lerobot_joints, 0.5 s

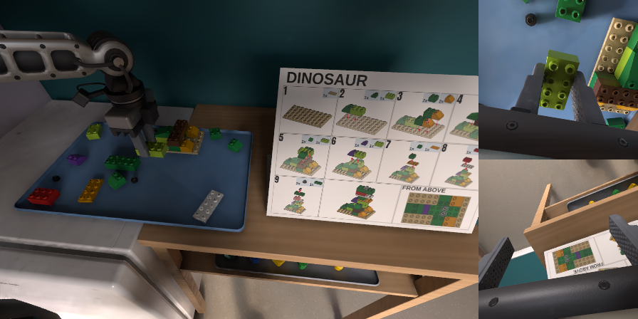R joints 12 125 5 134 -53 79 -142, 267 -302 232, 0 0 -100, 0 100 0, 110. L joints 108 64 -117 103 -84 78 134, 431 328 84, 0 0 -100, 99 13 0, 30. Torso joints 408. Base. Head 15 46. Camera 118 21 433, 67 18 -72, 26 -97 0
{"right_j1.pos": 12.4, "right_j2.pos": 124.6, "right_j3.pos": 4.8, "right_j4.pos": 134.2, "right_j5.pos": -52.9, "right_j6.pos": 79.3, "right_j7.pos": -141.7, "right_grip.pos": 100, "left_j1.pos": 108.1, "left_j2.pos": 63.7, "left_j3.pos": -116.6, "left_j4.pos": 102.8, "left_j5.pos": -84.2, "left_j6.pos": 78.4, "left_j7.pos": 134.2, "left_grip.pos": 28, "t1.pos": 408.3, "forward.pos": 0.0, "left.pos": 0.0, "turn_left.pos": 0.0, "pan.pos": 14.9, "tilt.pos": 45.9}

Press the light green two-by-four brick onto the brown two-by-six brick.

{"right_j1.pos": 12.4, "right_j2.pos": 124.7, "right_j3.pos": 4.9, "right_j4.pos": 134.1, "right_j5.pos": -52.7, "right_j6.pos": 79.4, "right_j7.pos": -141.7, "right_grip.pos": 100, "left_j1.pos": 102.2, "left_j2.pos": 45.1, "left_j3.pos": -113.3, "left_j4.pos": 71.9, "left_j5.pos": -77.1, "left_j6.pos": 78.8, "left_j7.pos": 122.5, "left_grip.pos": 19, "t1.pos": 407.9, "forward.pos": 0.1, "left.pos": 0.0, "turn_left.pos": 0.0, "pan.pos": 14.9, "tilt.pos": 45.9}
